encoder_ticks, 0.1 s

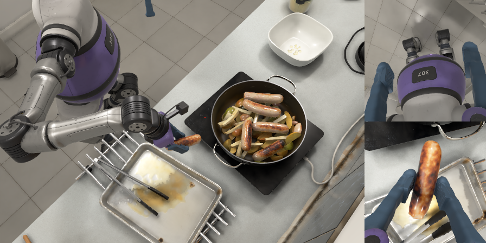R joints 14 109 -1 95 -71 76 -8, 447 -562 183, 43 2 -90, 20 -98 8, 28. L joints 130 1 -90 79 -51 98 -100, 372 -63 253, 0 0 -100, 0 -100 0, 100. Torso joints 158. Camera 489 -937 1030, -4 46 -89, 100 -5 -7
2210,3286,2035,3133,1236,2909,1958,28,3526,2059,1023,2944,1469,3161,915,100,158

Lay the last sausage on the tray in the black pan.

2033,3343,2150,3075,1272,2847,1945,21,3525,2059,1024,2942,1470,3162,914,100,157
